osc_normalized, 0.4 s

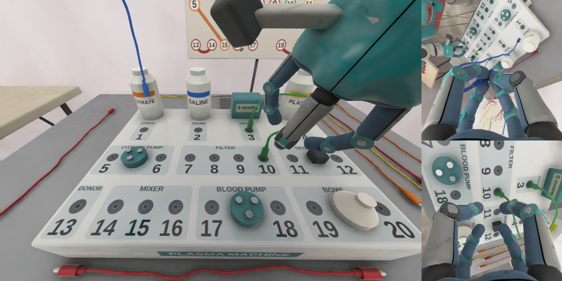R 298 -100 952, 33 1 -94, 66 -71 23, 34, tips 0 -24 123, 23 0 124, 0 23 123, -23 0 123. L 483 206 1256, -31 -33 -89, 3 93 -36, 6, tips 0 5 122, 14 0 121, 0 -14 121, -5 0 123. Base. Head 0 41. Camera 161 0 1052, 75 0 -66, 0 -100 0

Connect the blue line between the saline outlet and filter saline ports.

[0.103, 0.301, 0.179, 0.000, -0.079, -0.002, 0.34, 0.000, -0.006, 0.000, 0.006, 0.000, 0.000, 0.000, 0.006, 0.000, -0.006, 0.000, 0.000, -0.029, -0.417, 0.001, -0.097, 0.194, 0.077, 1.00, 0.000, 0.000, 0.000, -0.005, 0.006, -0.005, 0.006, 0.004, 0.001, 0.000, 0.000, 0.000, 0.000, 0.000, 0.000, 0.000, 0.000]
